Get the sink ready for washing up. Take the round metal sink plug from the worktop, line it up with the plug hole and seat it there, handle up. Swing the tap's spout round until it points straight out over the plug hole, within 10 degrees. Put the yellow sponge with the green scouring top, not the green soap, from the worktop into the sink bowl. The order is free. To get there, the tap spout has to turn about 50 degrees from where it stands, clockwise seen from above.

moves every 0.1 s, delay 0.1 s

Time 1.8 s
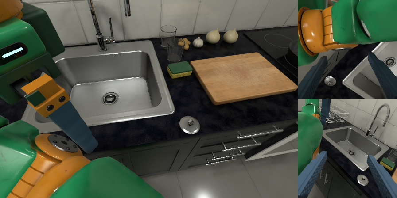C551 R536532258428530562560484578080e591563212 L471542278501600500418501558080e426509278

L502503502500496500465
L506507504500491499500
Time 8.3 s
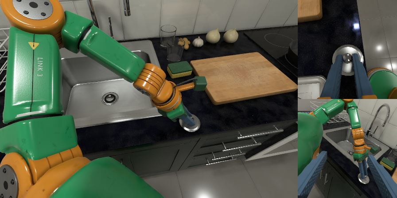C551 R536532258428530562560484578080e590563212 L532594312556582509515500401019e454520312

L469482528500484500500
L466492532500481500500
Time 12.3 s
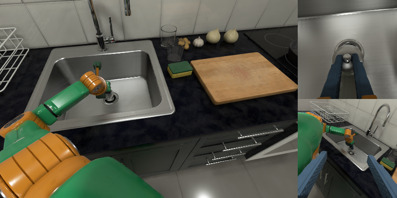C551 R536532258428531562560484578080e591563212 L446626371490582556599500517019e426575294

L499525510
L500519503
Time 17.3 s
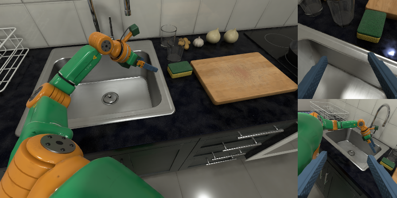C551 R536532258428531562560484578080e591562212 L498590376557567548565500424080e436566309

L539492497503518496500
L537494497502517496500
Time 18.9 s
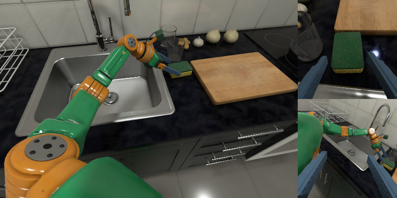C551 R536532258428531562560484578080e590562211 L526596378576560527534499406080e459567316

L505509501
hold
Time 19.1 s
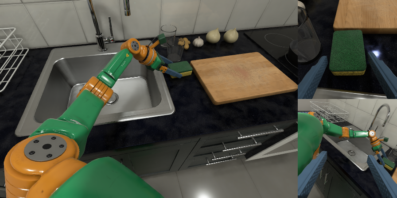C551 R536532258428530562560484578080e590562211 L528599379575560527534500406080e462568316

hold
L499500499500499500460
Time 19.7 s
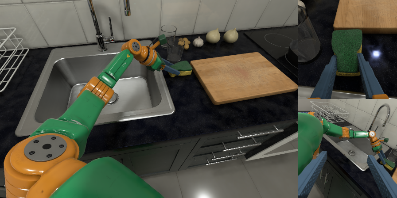C551 R536532258428530562560484578080e590562212 L528600379575560527534500406037e463568316

hold
hold
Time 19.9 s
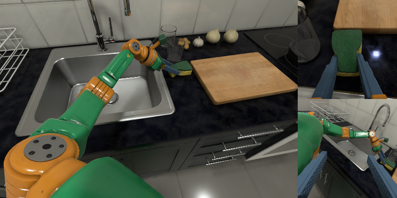C551 R536532258428530562560484578080e590562212 L528599379575560527534500406035e463568316

hold
L499491499
L498481499500500500490
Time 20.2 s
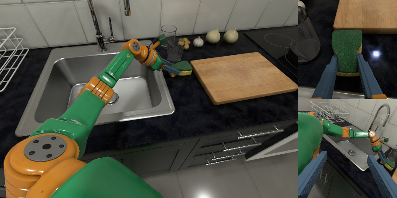C551 R536532258428530562560484578080e590562212 L528599379575560527534500406034e463568316

L492473498500500500490
L487471496500500500506
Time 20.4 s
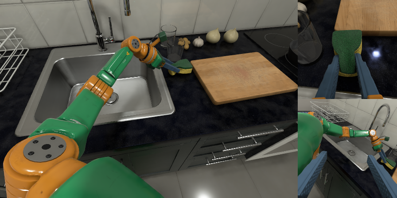C551 R536532258428530562560484578080e590562212 L528597379575560527534500406028e462566317

L490481496
hold
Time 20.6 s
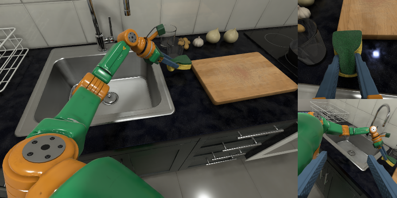C551 R536532258428530562560484578080e590562211 L525590379575560527534500406028e459565317

L500500499500500500497
hold
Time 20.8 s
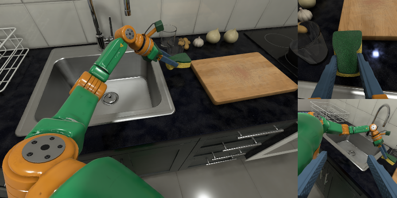C551 R536532258428530562560484578080e591562212 L524588379575560527534500406036e459564317

hold
hold
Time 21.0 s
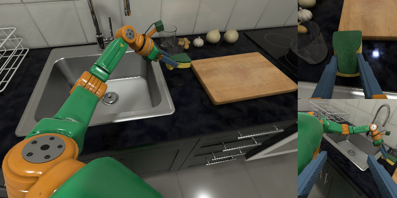C551 R536532258428530562560484578080e590562211 L525588379575560527534500406035e459564317

L488499496500498500500
L476498493500495501500
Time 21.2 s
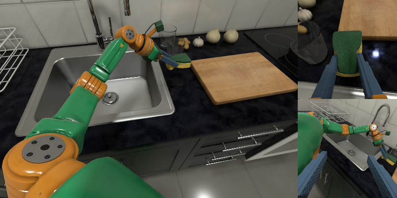C551 R536532258428530562560484578080e590562211 L525588378575560527534500406035e459564317

L463498489499493502500
L454498487499491502500
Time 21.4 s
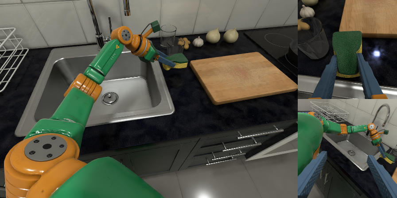C551 R536532258428530562560484578080e590562211 L521588378574561529537500407035e453566316

L449499487499488502500
L448501490498486502500
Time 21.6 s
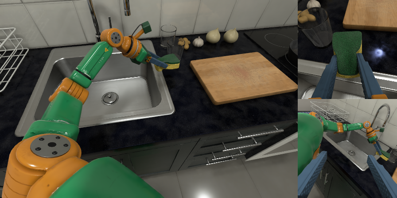C551 R536532257428530562560484578080e590562211 L510587375570562535544500410035e444566312

L454504495497485503500
L461507500497483503500e475486485
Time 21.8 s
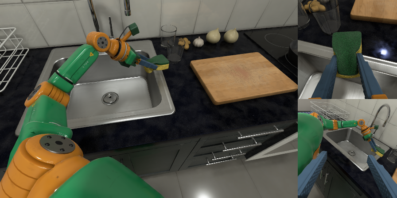C551 R536532258428530562560484578080e591562212 L502587373567563540550501414035e433564308

L468510505498482503500e482487488
L473512507498482503500e489491492
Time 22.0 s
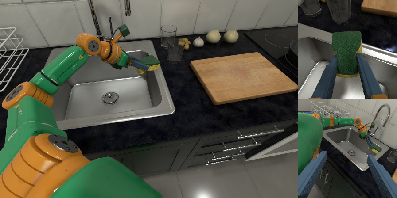C551 R536532258428530562560484578080e591563212 L491588373559565547563500422035e428561304

L476512509498482503500e495493497
L478513509498482502500e499500499
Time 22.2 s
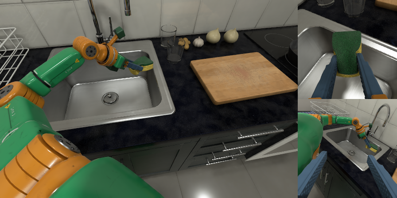C551 R536532258428530562560484578080e591562212 L486591375551567554572500431035e425559302

L479517509497482502500e502506500
L481521510497482502500e506512502
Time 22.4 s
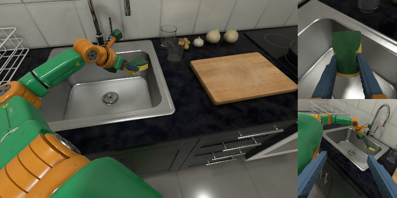C551 R536532258428530562560484578080e591563212 L482593377545568557579500438035e424559302

L483526511498482502500e509517503
L486531510498481502500
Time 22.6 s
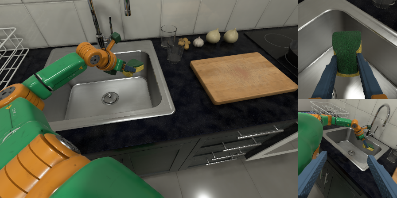C551 R536532258428530562560484578080e591563212 L477598380535571562588499452035e426561302

L491539510498482501500
L496546510499483501500
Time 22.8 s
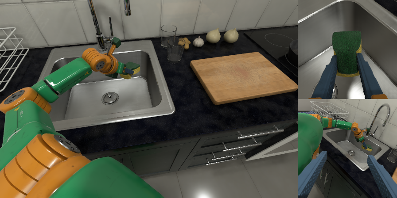C551 R536532258428531562560484578080e591562212 L474605382525572565593500464035e428565303

L499550509499484501500
L501549508499486501500
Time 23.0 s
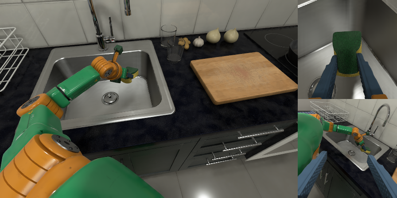C551 R536531258428531562560484578080e591562212 L472615385517573566597499476035e433572303

L502545505499490501500
L502539503499494501500
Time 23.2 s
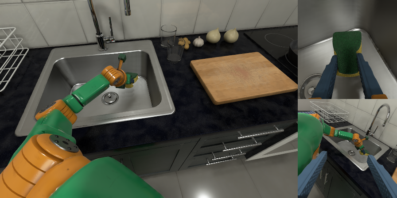C551 R536531258428531562560484578080e591562212 L472623386511574567599500484035e440578304

L500530500500497500500
L500522499500499500540
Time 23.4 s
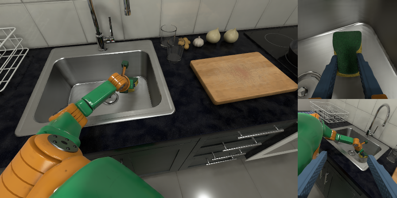C551 R536532258428531562560484578080e591562211 L472632388506574567600500491035e445581304

L500512498500500500540
L500504498500500500537
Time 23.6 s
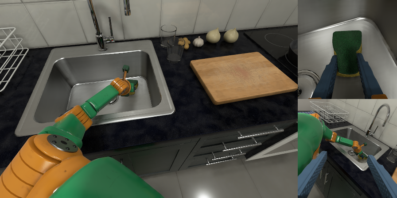C551 R536532258428531562560484578080e591562212 L472639388505574567600500493043e447583303

hold
L500500499
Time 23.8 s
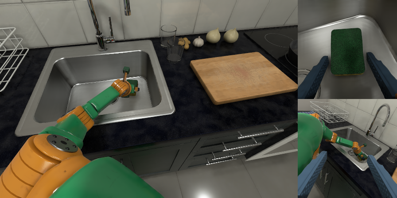C551 R536532258428531562560484578080e591562212 L472640388505574567600500493080e448583303

hold
hold
L500488498
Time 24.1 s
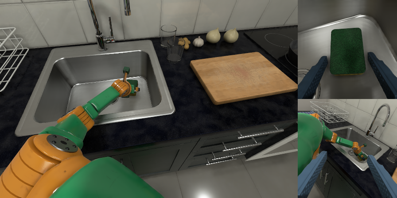C551 R536532258428530562560484578080e591562212 L472640388505574567600500493080e448583303

L499474497
L499460495501499500500
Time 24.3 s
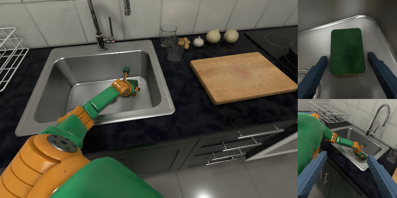C551 R536532258428530562560484578080e591562212 L472640388505574567600500493080e447583303

L501451495502498500480
L502446497503497500500
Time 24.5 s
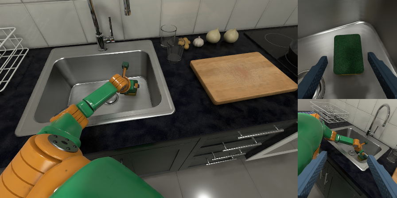C551 R536531258428530562560484578080e591562212 L472631387504574567600500493080e443581303

L504445499503497500500
L505444501504495500500
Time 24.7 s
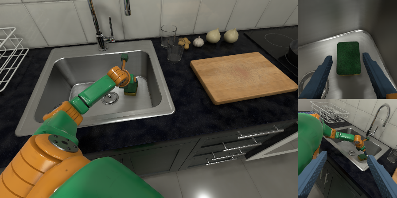C551 R536531258428530562560484578080e591562212 L473619386503573569600500495060e441578304

L505443502506494500500
L506443502506494500500e508484513
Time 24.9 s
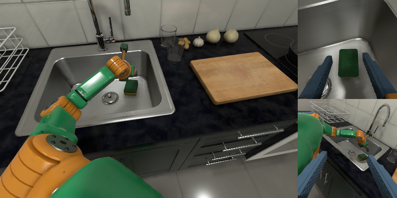C551 R536532258428530562560484578080e591562212 L474608386501571571600501498060e441575307

L506443501506495500500e509479515
L506442502506494500500e509474516
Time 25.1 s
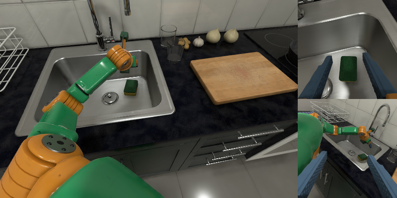C551 R536532258428530562560484578080e591562212 L475596387497568573600501503060e442572309

L505443502506494500500e511472516
L505443502506494500500e513469515
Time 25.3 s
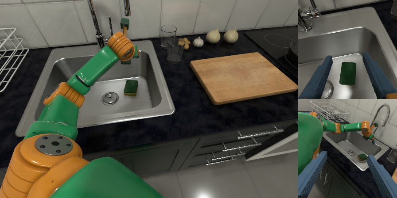C551 R536532258428530562560484578080e591563212 L477584387494565576600500507060e444567313

L506443501506495501500e515467513
L505445501506495501500e517466511
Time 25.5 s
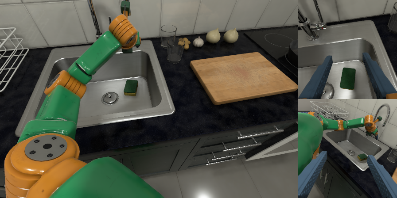C551 R536532258428530562560484578080e591562212 L477575388492563578599500510060e447560316

L505449501506495501500e516467508
L503458500505496500500e513473505
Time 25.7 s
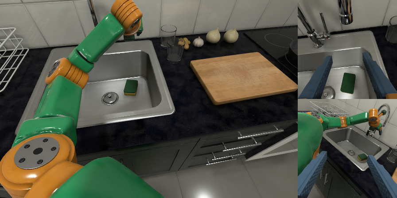C551 R536532258428530562560484578080e590562211 L479563388488559580599501514060e450553318

L502470500504497500500e509480501
L501484500
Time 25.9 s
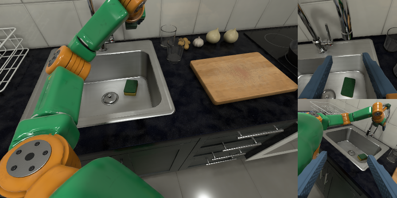C551 R536532258428530562560484578080e590563211 L480551389484556581598500519060e453547319

hold
hold
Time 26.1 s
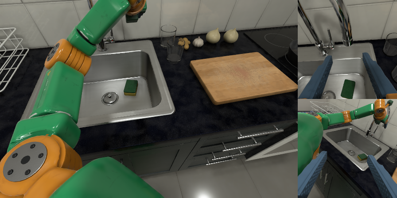C551 R536532258428530562560484578080e590562212 L480547389483555582598500520060e454544319

hold
hold
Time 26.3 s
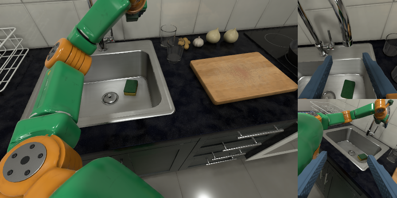C551 R536532258428530562560484578080e590562211 L480547389483555582598500520060e454544319

hold
L498500509
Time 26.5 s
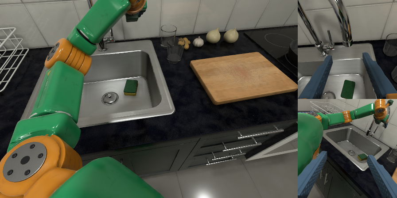C551 R536532258428530562560484578080e590562211 L480547389483555582598500520060e454544319

L496500520e504492500
L495500529e508488500
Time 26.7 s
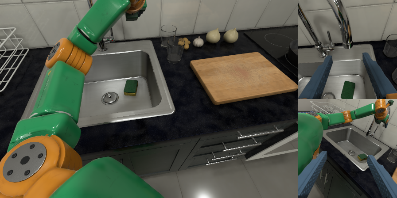C551 R536532258428530562560484578080e590562212 L480547392483555582598500520060e455544320

L494499532e514487501
L494499528e516490501
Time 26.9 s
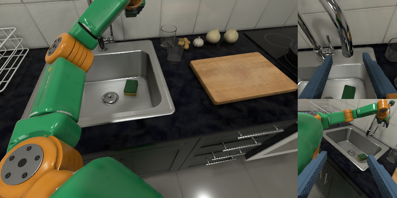C551 R536532258428530562560484578080e591562211 L479548398483555582598500520060e456541319

L496498521e514491499
L498498511
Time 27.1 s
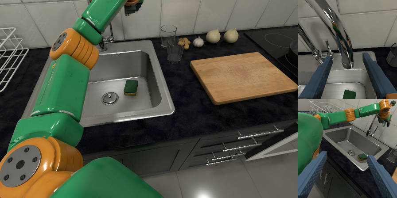C551 R536532258428530562560484578080e590562211 L477548404483555581598500520060e460539319

L499498503
hold
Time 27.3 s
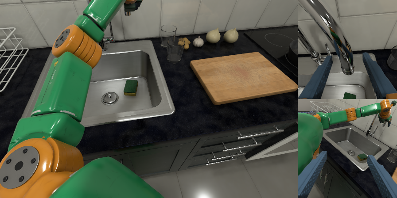C551 R536532258428530562560484578080e590562211 L477547406483555582598500520060e462537319

L499500499501500500460
L500500498501500500460
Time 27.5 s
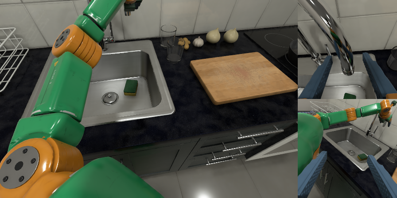C551 R536532258428530562560484578080e590562211 L477547406483555582598500520060e462537319

L500500498500500500463
hold
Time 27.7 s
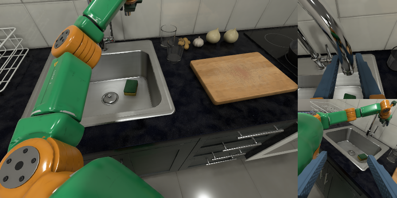C551 R536532258428531562560484578080e590562211 L477547406483554582598500520023e461537319

hold
hold
hold
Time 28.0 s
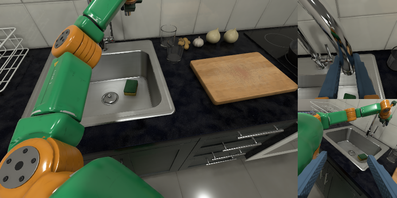C551 R536532258428530562560484578080e590562211 L477547406483554582598500520023e462537319

L499500499500500500490
hold
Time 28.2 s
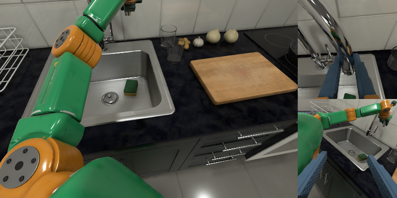C551 R536532258428530562560484578080e590562211 L477547406483554582598500520023e462537319

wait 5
L499501498
hold
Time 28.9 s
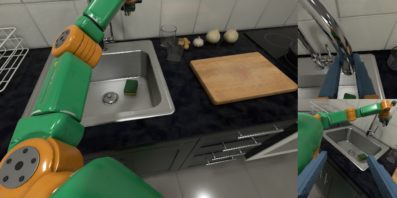C551 R536532258428530562560484578080e590562211 L477547406483554582598500520023e462537319

hold
hold
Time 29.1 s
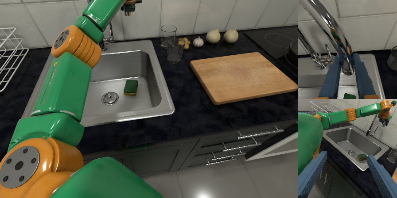C551 R536532258428530562560484578080e590562211 L477547406483554582598500520023e461537319

L496501495500503500500
L493501489500506500500
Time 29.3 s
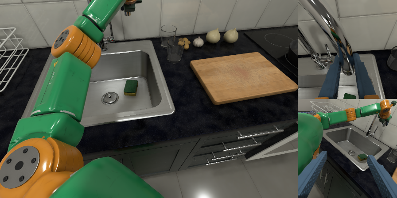C551 R536532258428530562560484578080e590562211 L477547406483554582598500520023e461537319

L489502483500510500500
L486502479499513500500
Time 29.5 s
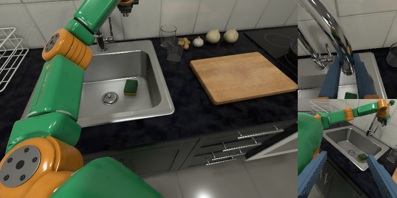C551 R536532258428530562560484578080e590562211 L476547403489554583599500513023e456539319

L483502478499514500500
L482503479499513500500
